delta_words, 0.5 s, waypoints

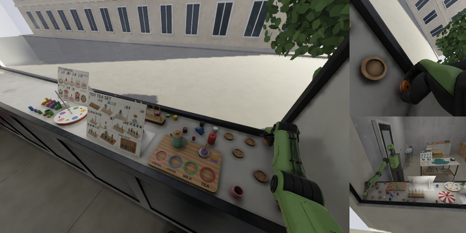R 571 566 450, 32 94 -9, 29 0 96, 31, tips 15 24 124, 23 70 125, 6 69 125, -10 41 61. Base. Camera 599, 0 63 77, 100 0 0

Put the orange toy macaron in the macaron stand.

R left 99 up 38 away 3 ccw 9 close 15t501512497i500493499m500493498r500501496 B500500500
